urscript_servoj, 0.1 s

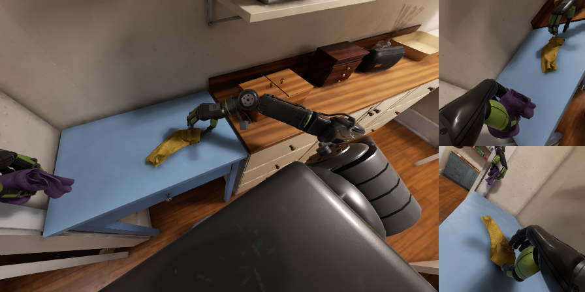R joints 21 59 -30 114 98 -41 -41, 439 -165 187, 21 40 -89, 43 78 45, 41, tips 15 19 124, 21 75 125, 4 75 125, -13 75 122, -28 77 109. L joints 39 64 -14 127 80 -88 12, 402 265 311, 0 1 -100, -84 55 0, 15, tips 15 -28 124, 21 -58 126, 4 -59 125, -12 -53 122, -28 -54 109. Torso joints 412. Base. Camera 80 -37 641, 46 -29 -84, -53 -85 0
servoj([0.3735, 1.0361, -0.5227, 1.9840, 1.7132, -0.7218, -0.7069]) # right
rq_move(145) # right
set_thumb([0.015, 0.019, 0.124]) # right
set_index([0.021, 0.075, 0.125]) # right
set_middle([0.004, 0.075, 0.125]) # right
set_ring([-0.013, 0.075, 0.122]) # right
set_little([-0.028, 0.077, 0.109]) # right
servoj([0.6734, 1.1115, -0.2361, 2.2086, 1.3915, -1.5425, 0.2154]) # left
rq_move(215) # left
set_thumb([0.015, -0.028, 0.124]) # left
set_index([0.021, -0.058, 0.126]) # left
set_middle([0.004, -0.059, 0.125]) # left
set_ring([-0.012, -0.053, 0.122]) # left
set_little([-0.028, -0.054, 0.109]) # left
set_torso([0.412])
set_base([0.000, 0.000, 0.0000])

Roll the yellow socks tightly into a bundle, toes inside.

servoj([0.3228, 0.9708, -0.4978, 1.8917, 1.8347, -0.7455, -0.9304]) # right
rq_move(143) # right
set_thumb([0.015, 0.018, 0.124]) # right
set_middle([0.004, 0.076, 0.125]) # right
set_little([-0.027, 0.077, 0.109]) # right
rq_move(224) # left
set_thumb([0.015, -0.030, 0.124]) # left
set_index([0.021, -0.056, 0.125]) # left
set_middle([0.004, -0.058, 0.125]) # left
set_ring([-0.012, -0.052, 0.122]) # left
set_little([-0.028, -0.053, 0.109]) # left
